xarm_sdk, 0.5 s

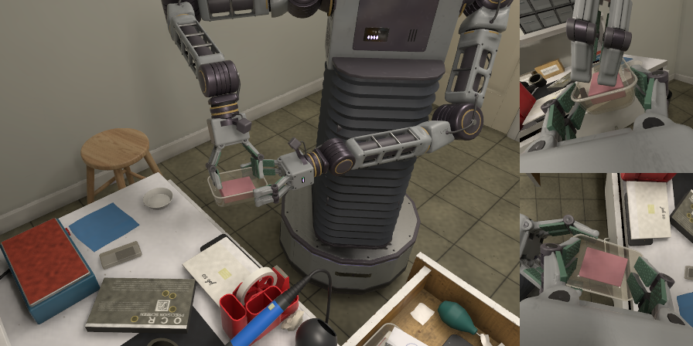R 551 -399 106, 41 21 -89, 43 -90 -1, 88. L 532 -366 71, 41 -91 -11, -91 -41 0, 84. Camera 1258 -292 707, -77 -6 -64, -8 100 0
right.set_servo_cartesian([551.1, -398.6, 106.1, -179.4, -27.5, 25.1])
right.set_gripper_position(671)
left.set_servo_cartesian([531.5, -366.4, 70.6, 178.4, -83.8, -63.9])
left.set_gripper_position(637)

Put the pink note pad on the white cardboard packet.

right.set_servo_cartesian([551.2, -398.5, 84.3, -179.4, -27.5, 25.2])
left.set_servo_cartesian([531.5, -366.3, 70.8, 178.2, -83.9, -63.8])
left.set_gripper_position(610)
